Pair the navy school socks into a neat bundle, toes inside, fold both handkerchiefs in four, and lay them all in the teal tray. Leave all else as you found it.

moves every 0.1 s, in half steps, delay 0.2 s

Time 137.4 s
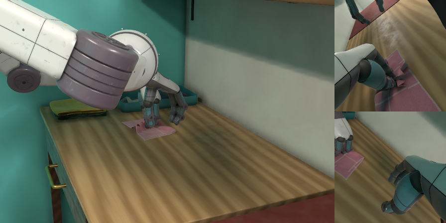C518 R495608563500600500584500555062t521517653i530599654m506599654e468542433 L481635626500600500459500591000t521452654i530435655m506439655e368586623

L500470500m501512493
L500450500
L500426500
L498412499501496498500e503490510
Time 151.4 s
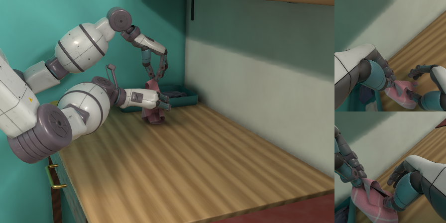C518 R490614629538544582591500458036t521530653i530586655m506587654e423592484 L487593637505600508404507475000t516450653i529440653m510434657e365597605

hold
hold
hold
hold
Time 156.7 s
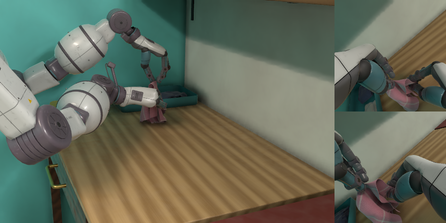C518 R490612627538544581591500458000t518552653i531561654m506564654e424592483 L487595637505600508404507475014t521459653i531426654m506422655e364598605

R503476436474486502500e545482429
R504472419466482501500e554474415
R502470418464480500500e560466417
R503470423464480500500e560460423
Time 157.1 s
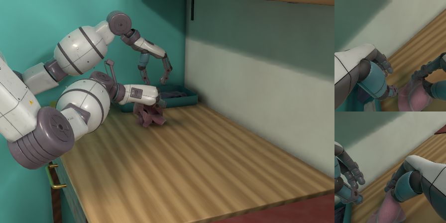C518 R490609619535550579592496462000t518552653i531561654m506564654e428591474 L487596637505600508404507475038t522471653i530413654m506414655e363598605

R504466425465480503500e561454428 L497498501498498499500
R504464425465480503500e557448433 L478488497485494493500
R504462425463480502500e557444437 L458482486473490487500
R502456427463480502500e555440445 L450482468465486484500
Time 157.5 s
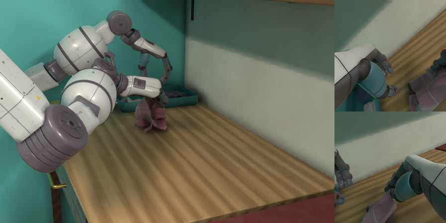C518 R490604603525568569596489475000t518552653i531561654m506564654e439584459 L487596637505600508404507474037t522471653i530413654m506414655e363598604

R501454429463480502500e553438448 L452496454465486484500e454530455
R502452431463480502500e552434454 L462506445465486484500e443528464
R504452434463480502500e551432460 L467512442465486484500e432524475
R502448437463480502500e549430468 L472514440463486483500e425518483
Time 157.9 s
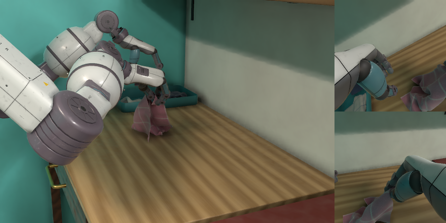C518 R489597588517583553599486491000t518552653i531561654m506564654e449573447 L479593631516598488407510464037t522471653i530413654m506414655e356603597

R504444440463480502500e545428473 L472516440463486483500e418516487
R505436442463480502500e544426481 L474518438463486483500e422516475
R503434448463480502500e542426487 L478522435463486483500e421514471
R502432452461482502500e542426495 L481528437462486483500e417510476
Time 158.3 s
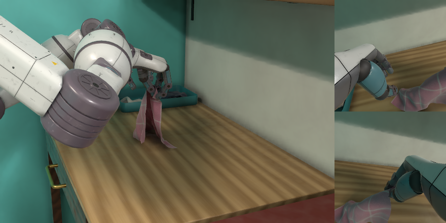C518 R490587574511594534599486508000t518553653i531561654m506565654e458560439 L473595618529590468413511452037t522471653i530413654m506414655e342607593

R502426458461482502500e540424505 L483528437464488481500e421510467
R503422465463480502500e540424514 L487532439464488481500e424508462
R503420473463480502500e539422522 L492534438464486481500e426504469
R502416482463482502500e539420534 L497538440463486483500e431498481
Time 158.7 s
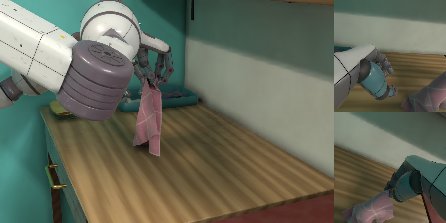C518 R490574563508599511597490523000t518553653i531561654m506565654e466546437 L470599605542576451419507442037t522471653i530413654m506414655e326610587

R501418492466482501500 L502540446465486484500e441496486
R500444500476488502500 L503528465477492488500e463498492
L503512486489496494500e484498497
L501500498
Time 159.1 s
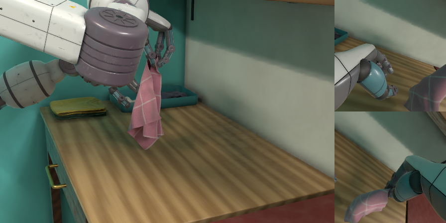C518 R490559558507599489593497537000t518553653i531561654m506565654e473531442 L470605592555557439426501433037t522471653i530413654m506414655e313610582

hold
hold
R500500500
hold
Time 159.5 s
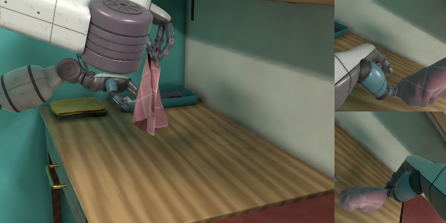C518 R490556558507598484592500539000t518553653i531561654m506565654e474528445 L470606591558553438427500432037t522471653i530413654m506414655e311609582

hold
hold
hold
hold
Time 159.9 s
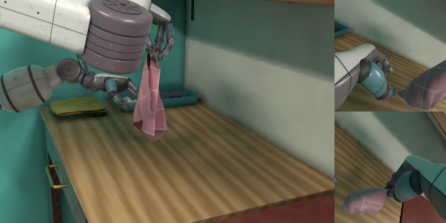C518 R490556558507598484592500539000t518553653i531561654m506565654e474528445 L470607591558553438427500432037t522471653i530413654m506414655e311609582

hold
hold
hold
hold
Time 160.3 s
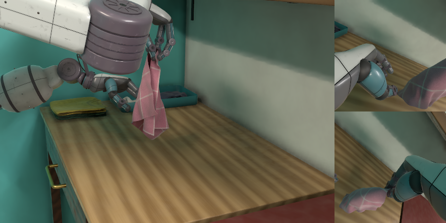C518 R490556558507598484592500539000t518553653i531561654m506565654e474528445 L470607591558553438427500432037t522471653i530413654m506414655e311609582

hold
hold
hold
hold
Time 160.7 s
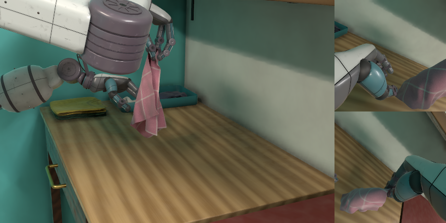C518 R490556558507598484592500539000t518553653i531561654m506565654e474528445 L470607591558553438427500432037t522471653i530413654m506414655e311609582

hold
hold
hold
hold
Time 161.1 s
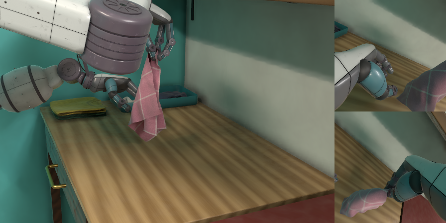C518 R490556558507598484592500539000t518553653i531561654m506565654e474528445 L470607591558553438427500432037t522471653i530413654m506414655e311609582

hold
hold
hold
hold
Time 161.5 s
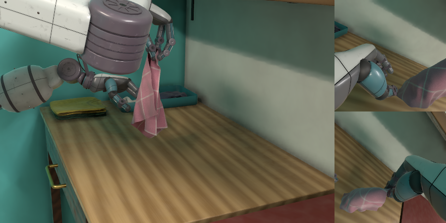C518 R490556558507598484592500539000t518553653i531561654m506565654e474528445 L470607591558553438427500432037t522471653i530413654m506414655e311609582

hold
hold
hold
hold
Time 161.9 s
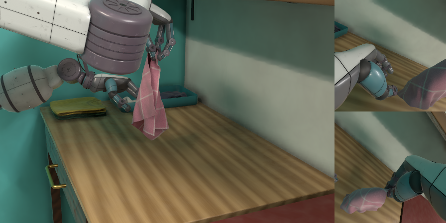C518 R490556558507598484592500539000t518553653i531561654m506565654e474528445 L470607591558553438427500432037t522471653i530413654m506414655e311609582

hold
hold
hold
hold
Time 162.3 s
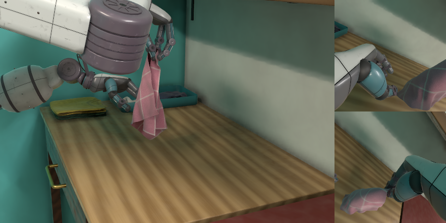C518 R490556558507598484592500539000t518553653i531561654m506565654e474528445 L470607591558553438427500432037t522471653i530413654m506414655e311609582

hold
hold
hold
hold
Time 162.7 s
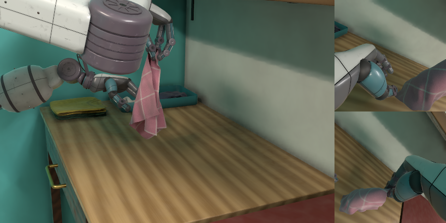C518 R490556558507598484592500539000t518553653i531561654m506565654e474528445 L470607591558553438427500432037t522471653i530413654m506414655e311609582

hold
hold
hold
hold
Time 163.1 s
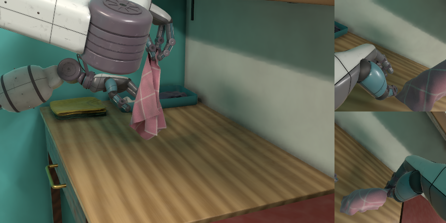C518 R490556558507598484592500539000t518553653i531561654m506565654e474528445 L470607591558553438427500432037t522471653i530413654m506414655e311609582

hold
hold
hold
hold
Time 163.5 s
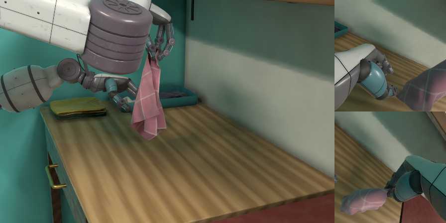C518 R490556558507598484592500539000t518553653i531561654m506565654e474528445 L470607591558553438427500432037t522471653i530413654m506414655e311609582

hold
hold
hold
hold
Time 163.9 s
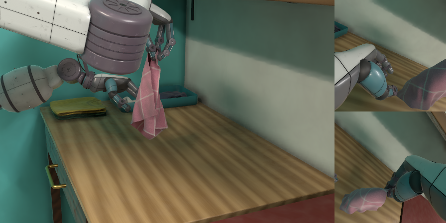C518 R490556558507598484592500539000t518553653i531561654m506565654e474528445 L470607591558553438427500432037t522471653i530413654m506414655e311609582

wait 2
Le496496518
Le488488549
Le482480572
Le481474580
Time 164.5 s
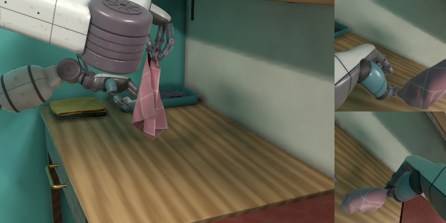C518 R490556558507598484592500539000t518553653i531561654m506565654e474528445 L470607591558553438427500432037t522471653i530413654m506414655e311609583

L500500500e484470579
Le486468578
Le489468575
Le492468573
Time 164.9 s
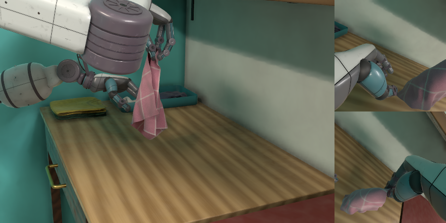C518 R490556558507598484592500539000t518553653i531561654m506565654e475528445 L470607591558553438427500432037t522471653i530413654m506414655e307605597

Le495466570
Le498464569
Le501464566
Le502464562
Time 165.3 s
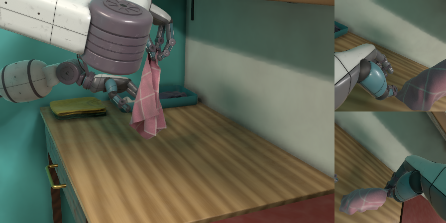C518 R490556558506598484592500539000t518553653i531561654m506565654e475529445 L470607591558553438427500432037t522471653i530413654m506414655e305598612

L501500498e505462561
Le506462557
Le507462555
Le508462551
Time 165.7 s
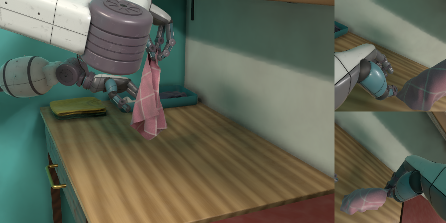C518 R490556558507598484592500539000t518553653i531561654m506565654e475528445 L470607591558553438427500432037t522471653i530413654m506414655e306591624

Le510462552
Le511462548
Le512462546
Le512462544
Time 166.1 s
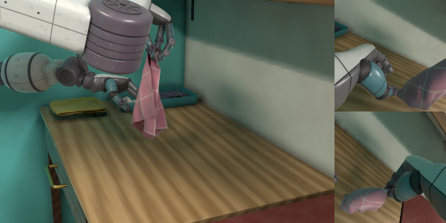C518 R490556558507598484592500539000t518553653i531561654m506565654e474528445 L470606591558553438427500431037t522471653i530413654m506414655e308584634

Le513462542
Le514462541
Le516462539
L500500500e517462537
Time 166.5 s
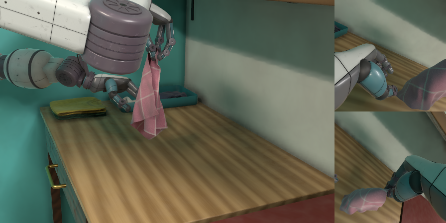C518 R490556558506598484592500539000t518553653i531561654m506565654e474528445 L470607591558553438427500432037t522471653i530413654m506414655e310577642

Le516464535
Le518464534
Le518462534
Le518464529
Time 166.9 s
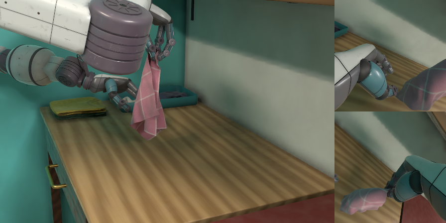C518 R490556558506598484592500539000t518553653i531561654m506565654e474528445 L470607591558553438427500432037t522471653i530413654m506414655e313570650

R501500504501510498500 L489498494498494499500e497490508
R501502509503526497500 L473498487498482499500e472526476
R497502501499496502500 L498502499500500500500
hold
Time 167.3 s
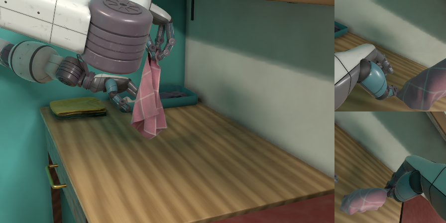C518 R490555558507598484593500537000t518553653i531561654m506565654e474528445 L470606590558553438427500431037t522471653i530413654m506414655e316564654

hold
R497498501500498500500 L500500500
hold
hold
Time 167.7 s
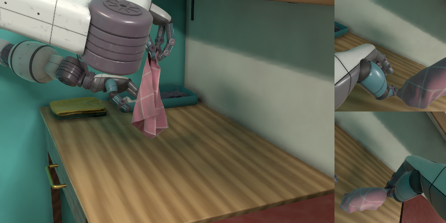C518 R490556558506599484592500538000t518553653i531561654m506565654e474529445 L470606590558553438427500432037t522471653i530413654m506414655e316564654

hold
hold
hold
hold
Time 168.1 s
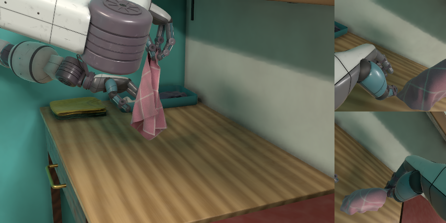C518 R490556558506598484592500539000t518553653i531561654m506565654e474528445 L470607590558553438427500431037t522471653i530413654m506414655e316564654

hold
hold
hold
hold
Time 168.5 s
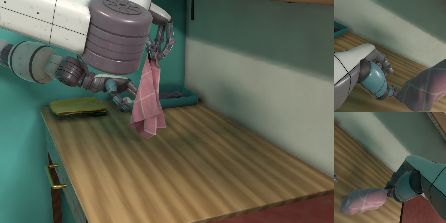C518 R490556558506598484592500539000t518553653i531561654m506565654e474528445 L470607590558553438427500431037t522471653i530413654m506414655e316564654

hold
hold
hold
hold
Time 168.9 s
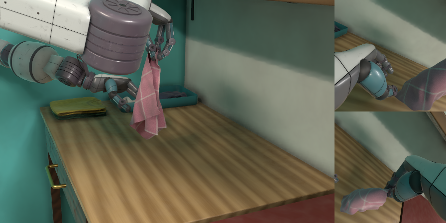C518 R490556558506598484592500539000t518553653i531561654m506565654e474528445 L470607590558553438427500431037t522471653i530413654m506414655e316564654

hold
hold
hold
hold
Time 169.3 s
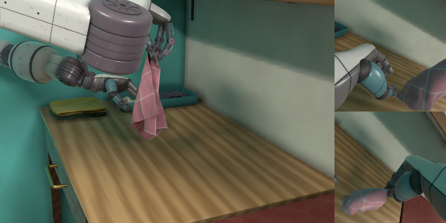C518 R490556558506598484592500539000t518553653i531561654m506565654e474528445 L470607590558553438427500431037t522471653i530413654m506414655e316564654

hold
hold
hold
hold
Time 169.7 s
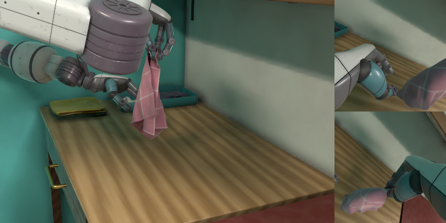C518 R490556558506598484592500539000t518553653i531561654m506565654e474528445 L470607590558553438427500431037t522471653i530413654m506414655e316564654

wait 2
Le489520483
Le480540466
Le475550456
R500500500 Le476550452
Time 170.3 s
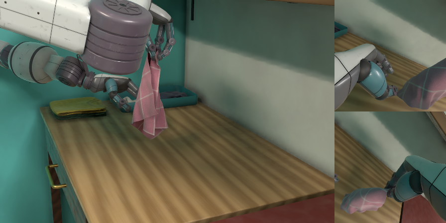C518 R490556558506598484592500539000t518553653i531561654m506565654e474528445 L470607590558553438427500432037t522471653i530413654m506414655e316565653

Le478552448
Le478554442
Le480554440
L502498501e481552437
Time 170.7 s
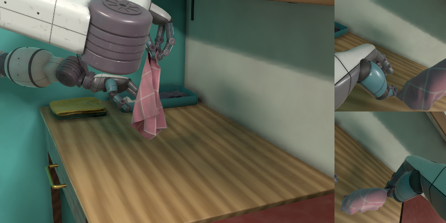C518 R490556558507598484592500539000t518553653i531561654m506565654e474528445 L470606590558553438427500432037t522471653i530413654m506414655e311575644

Le485552432
Le487554428
Le488554424
Le492554419
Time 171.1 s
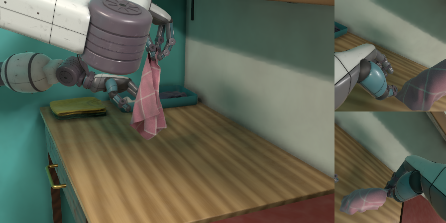C518 R490556558506598484592500539000t518553653i531561654m506565654e474528444 L470606591558553438427500432037t522471653i530413654m506414655e307585632

Le495552414
Le499550409
L500502500e503548404
Le509546399
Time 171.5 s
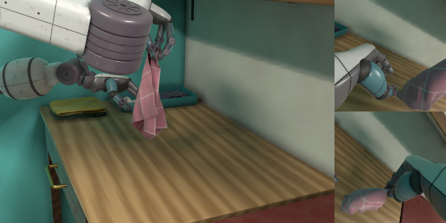C518 R490556558507598484592500539000t518553653i531561654m506565654e474528445 L470606590558553438427500432037t522471653i530413654m506414655e306595617

Le513542399
L500502500e509528429
L500500500
hold
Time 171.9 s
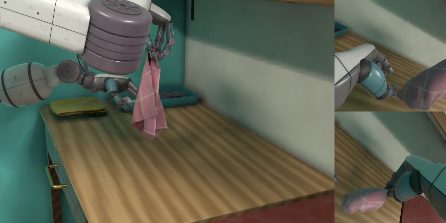C518 R490556558506598484592500539000t518553653i531561654m506565654e474528445 L470607590558552438427500432037t522471653i530413654m506414655e307604598

hold
hold
hold
hold
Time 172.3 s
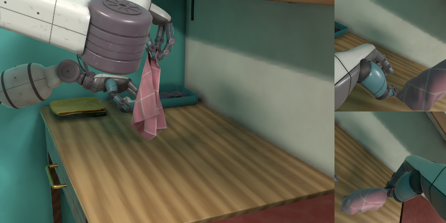C518 R490556558506598484592500539000t518553653i531561654m506565654e474528445 L470607590558553438427500432037t522471653i530413654m506414655e308606594

hold
hold
hold
hold
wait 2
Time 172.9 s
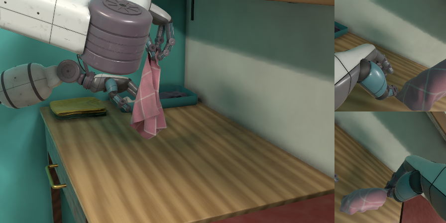C518 R490556558506598484592500539000t518553653i531561654m506565654e474528445 L470607590558553438427500432037t522471653i530413654m506414655e308606594

hold
R502500505503516497500
R506502508508530496500
R506504513510540495500e503504535
